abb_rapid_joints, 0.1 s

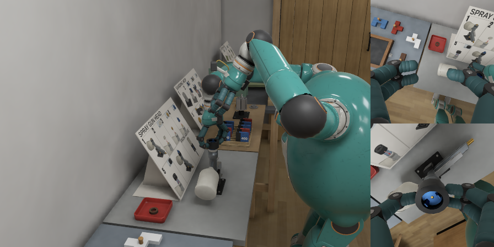R joints 109 13 -71 77 96 -93 -154, 395 139 178, 1 0 -100, -49 -87 0, 39, tips 0 -30 129, 12 26 131, -12 26 131. L joints 103 107 -42 135 -75 101 -16, 335 335 388, 54 17 -82, 32 -95 1, 42, tips 0 31 129, 12 -29 130, -12 -29 130. Torso joints 475. Base. Camera 51 1270 739, 34 -86 -37, -94 -35 -5
T_ROB_R: MoveAbsJ [109.1,13.5,-70.6,77.5,95.7,-93.4,-153.6], vmax, fine, tool0;
T_ROB_R: g_MoveTo 39.0;
T_ROB_R: Set_thumb [0.0,-29.7,129.2];
T_ROB_R: Set_index [11.5,26.3,130.8];
T_ROB_R: Set_middle [-11.5,26.5,130.9];
T_ROB_L: MoveAbsJ [102.5,107.0,-41.9,134.9,-75.4,100.6,-15.7], vmax, fine, tool0;
T_ROB_L: g_MoveTo 42.1;
T_ROB_L: Set_thumb [0.0,30.6,129.4];
T_ROB_L: Set_index [11.5,-28.7,130.2];
T_ROB_L: Set_middle [-11.5,-28.5,130.1];
Set_torso [475.0];
Set_base [0.0,0.0,0.0];

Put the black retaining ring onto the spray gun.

T_ROB_R: MoveAbsJ [108.7,13.4,-70.9,77.6,95.4,-93.1,-154.0], vmax, fine, tool0;
T_ROB_R: g_MoveTo 23.7;
T_ROB_R: Set_thumb [0.0,-21.5,126.2];
T_ROB_R: Set_index [11.5,17.6,127.7];
T_ROB_R: Set_middle [-11.5,17.8,127.9];
T_ROB_L: Set_thumb [0.0,31.1,129.5];
T_ROB_L: Set_index [11.5,-28.2,130.1];
T_ROB_L: Set_middle [-11.5,-28.0,130.0];
Set_base [-0.2,0.0,0.0];
